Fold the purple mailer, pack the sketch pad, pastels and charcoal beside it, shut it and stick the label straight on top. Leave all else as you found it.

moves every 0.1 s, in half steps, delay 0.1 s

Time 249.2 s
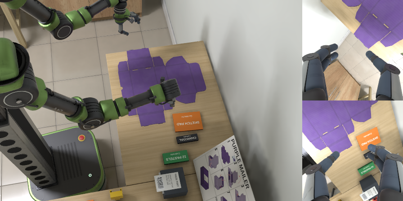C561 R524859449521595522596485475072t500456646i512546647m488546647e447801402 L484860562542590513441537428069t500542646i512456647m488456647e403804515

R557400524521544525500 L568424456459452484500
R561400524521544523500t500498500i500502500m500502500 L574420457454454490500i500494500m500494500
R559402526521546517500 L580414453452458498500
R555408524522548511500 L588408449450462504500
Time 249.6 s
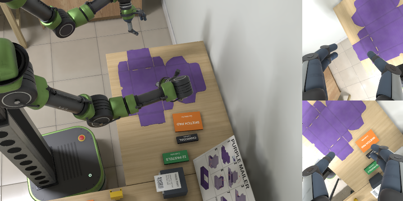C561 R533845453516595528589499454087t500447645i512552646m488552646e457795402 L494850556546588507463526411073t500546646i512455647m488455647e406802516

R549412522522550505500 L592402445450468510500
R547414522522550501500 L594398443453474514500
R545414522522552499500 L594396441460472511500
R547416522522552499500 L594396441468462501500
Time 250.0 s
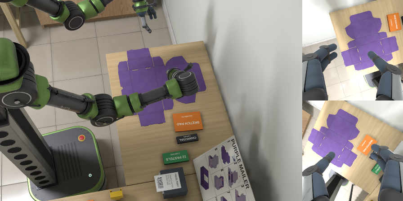C561 R542831457520592534573509432088t500447645i512552647m488552647e461793402 L509835548542590491482499402076t500547646i512454647m488454647e417795521

R547416520522552499500 L594398439472452493500
R545416520522552499500 L594398439476444487500
R535430515518542499500 L574416449482452487500
R522456511512526498500 L545446466
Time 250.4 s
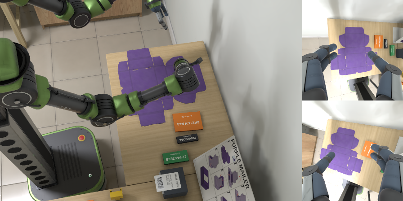C561 R550817461531588537550518415088t500447645i512552647m488552647e461793402 L525819539546588486505482402076t500547646i512454647m488454647e424791521

L519476485494486496500
L504492496
hold
L498498500500500498500
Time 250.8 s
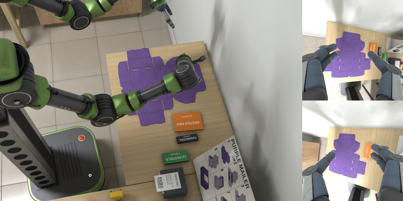C561 R553812463535586538540523411088t500447645i512552647m488552647e461793402 L531812534550586489517477404076t500547646i512454647m488454647e425791519

L496498500
hold
hold
hold
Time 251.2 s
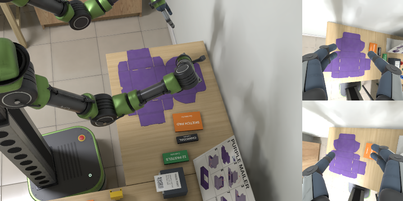C561 R553812463535586538540523411088t500447645i512552647m488552647e460793402 L531812535551585489517477404076t500547646i512454647m488454647e425791519

R496498498 L496498498
hold
hold
R496498496 L496498498
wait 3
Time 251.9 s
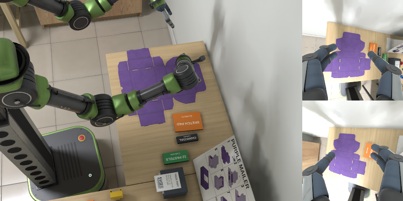C561 R553812462535586538540523411088t500447645i512552647m488552647e460793402 L530812534551585489517477404076t500547646i512454647m488454647e425791519

B499501499
B495508496
B488520491
B481534486
B475545481
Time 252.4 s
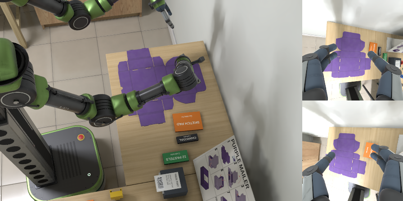C561 R551813462535586538539523411088t500447645i512552647m488552647e457793403 L530813534550586488516477404076t500547646i512454647m488454647e423792521

B471551478
B470552478
B473548480
B477541482
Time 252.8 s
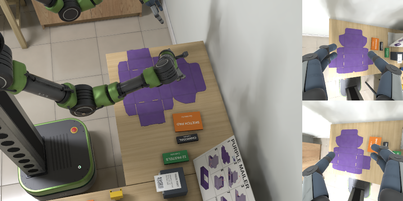C561 R537812467538585536535523409088t500447645i512552647m488552647e438793414 L519812541550585485511477403076t500547646i512454647m488454647e411792533

B484529486
B492515493
hold
R502500492
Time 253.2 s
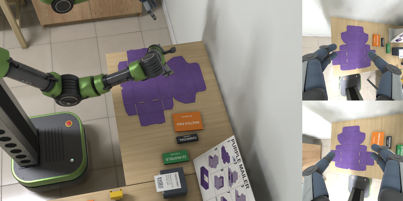C561 R525812473539586533530522407088t500447645i512552647m488552647e427793421 L511812547549585483506477403076t500547646i512454647m488454647e405791542

hold
hold
hold
hold
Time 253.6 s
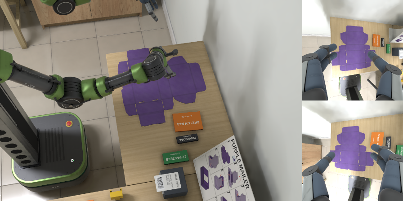C561 R527812471539586534530523408088t500447645i512552647m488552647e427793421 L513813545549586483507477403076t500547646i512454647m488454647e405791541

hold
hold
hold
hold
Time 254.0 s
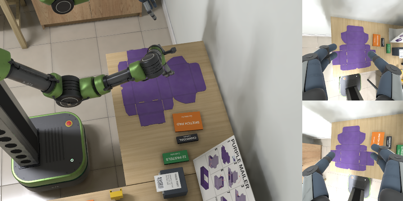C561 R525812472539586534531522407088t500447645i512552647m488552647e427793422 L511812546549585483507477403076t500547646i512454647m488454647e405791542

hold
hold
hold
R496500500 L496500500
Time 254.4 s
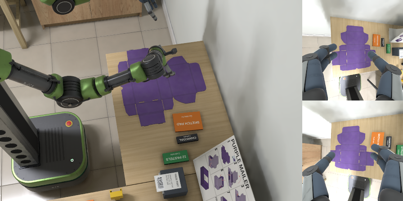C561 R526812472539586534531523408088t500447645i512552647m488552647e427793422 L512812546549585483507477403076t500547646i512454647m488454647e405791542

R498508500e504504500 L498506500e504504502
R498518498e504514500 L498516498e504514502
R498528498e506528500 L498528498e504528502
R498538498e506538500 L498538498e504538502
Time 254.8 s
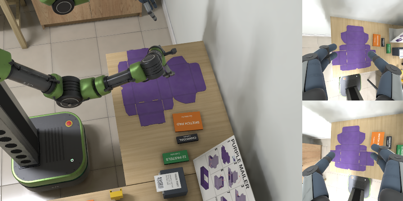C561 R526813472539586534531523407088t500447645i512552647m488552647e427794422 L511813546549585483507477403076t500547646i512454647m488454647e405792542

R498548500e504546500 L498550498e504546500
R498558500e502550500 L498558500e502550500
R498562500e502552500 L498564500e502552500
R498560498e502552500 L498560500e502552500
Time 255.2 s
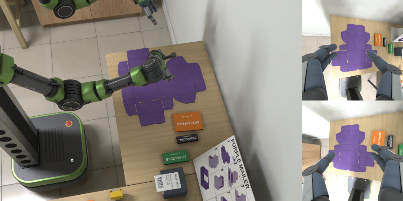C561 R526821472539586534530523407088t500447645i512552647m488552647e427801422 L512821546549585483507477403076t500547646i512454647m488454647e405800542

R498554498e504552500 L498554498e504552500
R498556498e504554500 L496554498e504552500
R496552500e504554500 L496552498e504554500
R496554500e504554500 L496554500e504554502
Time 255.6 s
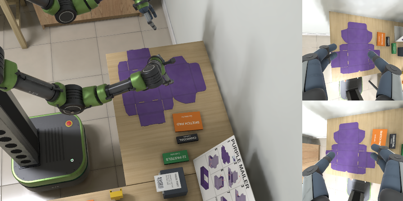C561 R526830472539586534531523407088t500447645i512552647m488552647e427810422 L512831546549585483507477403076t500547646i512454647m488454647e404808541

R496554500e504554500 L498554500e504554502
R498558498e504554500 L498556500e504554502
R498556498e504554500 L498556498e504554500
R498556498e504554500 L498556498e504554500
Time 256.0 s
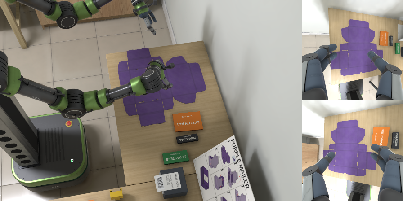C561 R526840472539586534531523408088t500447645i512552647m488552647e427819422 L511840546549585483507477403076t500547646i512454647m488454647e404818542

R498552500e504554500 L498554498e504554500
R498554500e504554500 L498556500e504554500
R498554500e504554500 L498554500e504554502
R498556500e504554500 L498556500e504554502
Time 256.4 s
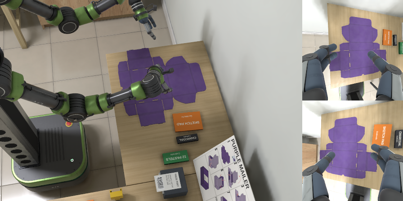C561 R526849472539586534531523408088t500447645i512552647m488552647e427828422 L512849546549585483507477403076t500547646i512454647m488454647e404827541

R498556498e504554500 L498556498e504554500
R498554498e504554500 L498554498e504554500
R498554498e504554500 L498552498e504554500
R498556500e504554500 L498554500e504554500
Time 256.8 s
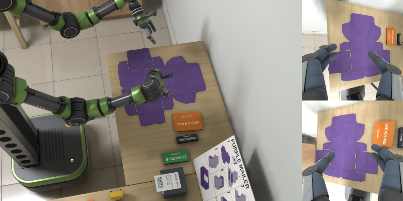C561 R526857472539586534531523408088t500447645i512552647m488552647e427837422 L512857546549585483507477403076t500547646i512454647m488454647e405836541

R498554500e504554500 L498554500e504554502
R498556500e504554500 L496556500e502554500
R498554498e504554500 L498554500e502554500
R498554498e502554500 L498554498e502554500
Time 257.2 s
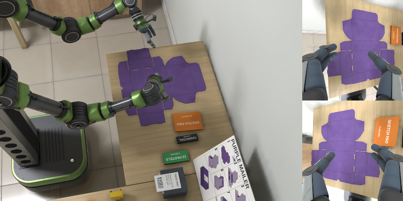C561 R526867472539586534531523408088t500447645i512552647m488552647e427847422 L512867546549585483507477403076t500547646i512454647m488454647e405845542

R496554498e504554500 L498554498e504554500
R496552500e504554500 L498554498e504554500
R498550500e504554500 L498550500e504554502
R498542500e506552502 L498542500e506552502
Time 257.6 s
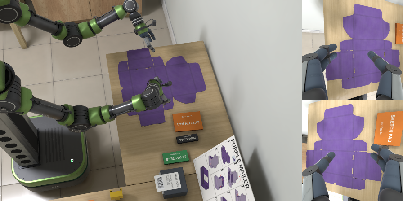C561 R526875472539586534531523408088t500447645i512552647m488552647e427856422 L512875546549585483507477403076t500547646i512454647m488454647e405854541

R498532500e506542500 L498532500e506542502
R498522498e506526500 L498520498e504526502
L498510498
R498504498
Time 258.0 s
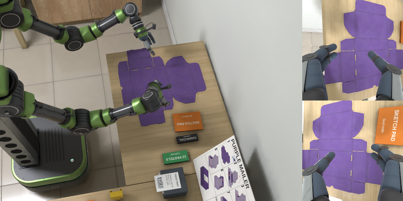C561 R526882472539586534531523408088t500447645i512552647m488552647e427863422 L512883546549585483507477403076t500547646i512454647m488454647e405862542

hold
hold
R508538502 L508538502
R518574505 L518574505
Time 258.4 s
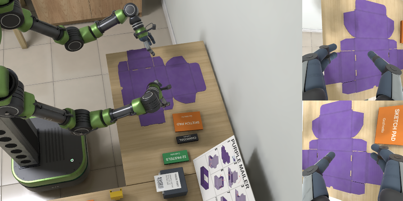C561 R526883472539586534531523408088t500447645i512552647m488552647e427864422 L512883546549585483507477403076t500547646i512454647m488454647e405862542

R524604505 L524604505
R524606505500502498500 L526606505
R516584503 L518586503
R506560500 L508560500
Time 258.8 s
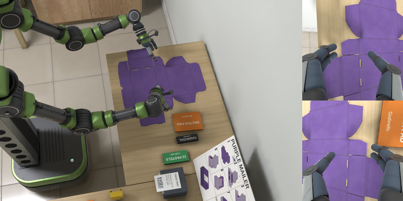C561 R530898473539585534530523407088t500447645i512552647m488552647e428863422 L516899547549585483507477403076t500547646i512454647m488454647e406861542

R500542500 L500542500
R496534498 L498532498
R498522500 L498522500
hold
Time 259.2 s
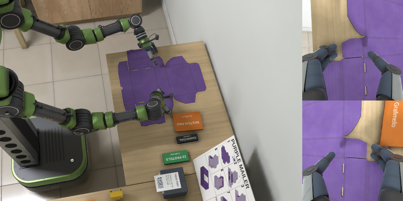C561 R530905473540585534530522407088t500447645i512552647m488552647e428863422 L516906547549585483506477403076t500547646i512454647m488454647e407861542

hold
R498506500
hold
R498506500 Lm500498501
R492506502 L494506492
R482504507 L485504485m500497501
